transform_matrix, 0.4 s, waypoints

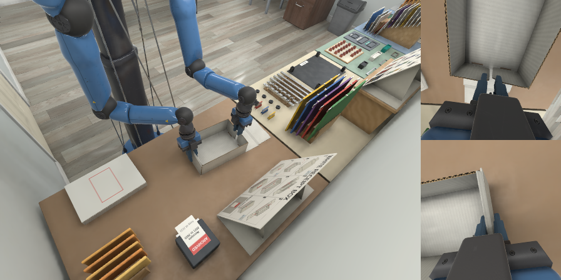R 400 -88 35, 30 -11 -95, -36 -93 -1, 17. L 491 143 84, 1 0 -100, -93 36 -1, 19. Base. Camera 735 -501 914, -30 50 -81, 80 60 7
right matrix: 0.886 -0.355 0.299 0.400 -0.339 -0.935 -0.106 -0.088 0.317 -0.007 -0.948 0.035; gripper: 0.017
left matrix: -0.361 -0.932 0.011 0.491 -0.932 0.361 0.000 0.143 -0.004 -0.011 -1.000 0.084; gripper: 0.019
base: 0.000 0.000 0.000

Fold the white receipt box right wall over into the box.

right matrix: 0.888 -0.358 0.290 0.399 -0.340 -0.934 -0.111 -0.093 0.311 0.000 -0.950 0.033; gripper: 0.009
left matrix: -0.363 -0.932 0.000 0.491 -0.932 0.363 -0.001 0.144 0.001 0.000 -1.000 0.077; gripper: 0.023
